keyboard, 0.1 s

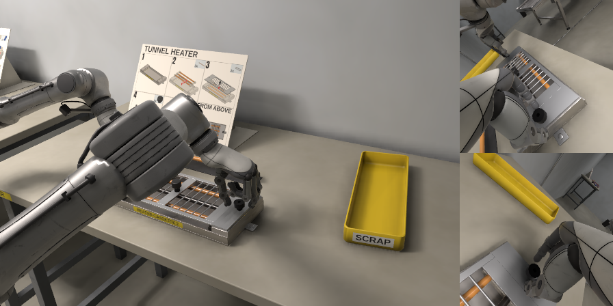R -12 546 828, 0 100 0, 96 0 -28, 22, tips 14 24 134, 17 77 135, 6 47 80, -11 43 71. L -313 548 1022, 0 100 1, -74 0 67, 22, tips 14 -24 134, 16 -77 136, 7 -47 81, -11 -44 71. Base. Camera 605, -3 46 89, 100 6 0

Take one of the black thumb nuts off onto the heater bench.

L> e11
